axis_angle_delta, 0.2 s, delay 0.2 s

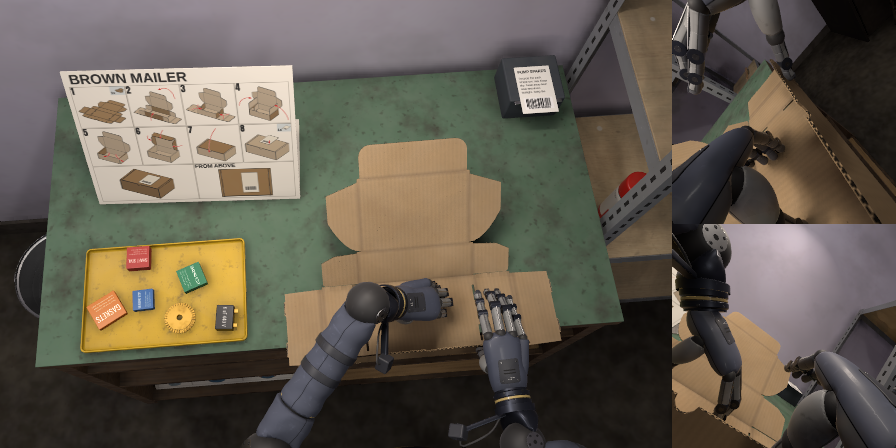R 447 -85 105, 75 3 -66, 66 2 75, 96, tips 14 -18 121, 21 106 124, 4 106 126, -13 107 122, -28 104 102. L 496 17 16, 19 -1 -98, -2 100 -1, 84, tips 14 2 124, 20 -98 125, 4 -94 125, -12 -95 122, -27 -94 107. Base. Camera 213 201 1266, 36 -3 -93, -8 -100 0

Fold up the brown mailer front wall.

right position: 2.1 -0.1 -0.7; rotation: 0.11 0.99 0.07 0.7; gripper: 9.4; thumb: 0.1 1.5 0.5; index: 0.0 0.0 0.0; middle: 0.0 0.0 0.0; ring: 0.0 0.0 0.0; little: 0.0 0.0 0.0
left position: -0.1 0.3 -1.1; rotation: 0.31 0.95 -0.07 0.8; gripper: 6.9; thumb: 0.3 -0.3 0.1; index: 0.1 0.7 0.1; middle: 0.0 0.0 0.0; ring: 0.0 0.0 0.0; little: 0.0 -0.3 -0.1
base: 0.0 0.0 0.0
